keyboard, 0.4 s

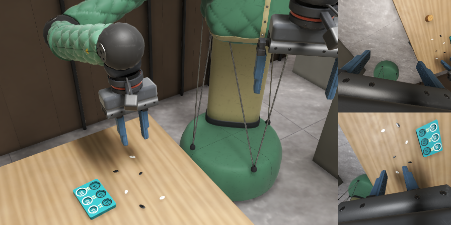R -75 510 597, 7 99 -8, -90 3 -43, 37. L 213 331 514, 0 100 0, -99 0 15, 110. Camera 611, 0 60 80, 100 0 0

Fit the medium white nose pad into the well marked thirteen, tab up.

R> d46 f34 s67 i3 q6 j3 x17 L> d1
